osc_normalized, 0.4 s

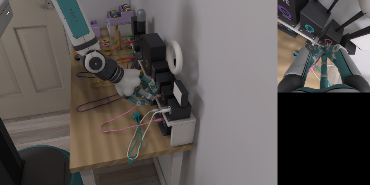R 650 -237 153, 73 -1 -68, -23 -95 -22, 9, tips 0 -13 145, 11 -4 144, 7 9 144, -6 11 145, -12 -5 145. Base. Camera 469 -896 682, 16 78 -60, 97 -22 -2

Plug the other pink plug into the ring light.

[0.032, -0.009, -0.017, 0.013, 0.008, 0.013, 1.00, 0.000, 0.000, 0.000, 0.000, 0.000, 0.000, 0.000, 0.000, 0.000, 0.000, 0.000, 0.000, 0.000, 0.000, 0.000, 0.000, 0.000, 0.000]
